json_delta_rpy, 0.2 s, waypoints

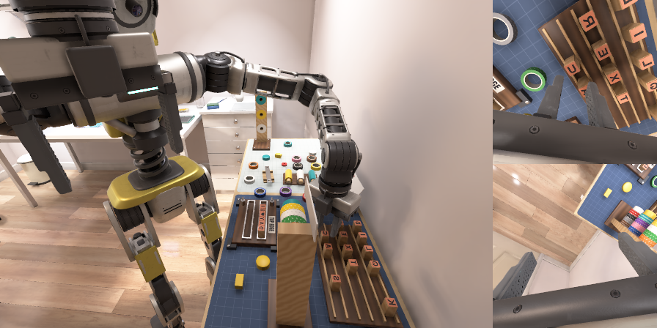R 387 -115 410, 0 0 -100, 0 100 0, 110. L 443 259 83, 0 0 -100, 100 3 0, 31. Base. Camera 650 -143 526, -69 52 -51, 63 78 -5

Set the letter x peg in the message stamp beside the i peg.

{"right": {"position": {"x": 0.1, "y": -0.1, "z": 0.0}}, "left": {"position": {"x": 23.3, "y": 5.0, "z": 1.0}, "rotation": {"roll": 0.0, "pitch": 0.0, "yaw": 16.5}, "grip": 0.31}, "base": {"forward": -0.1, "left": -0.1, "turn_left": 0.0}}
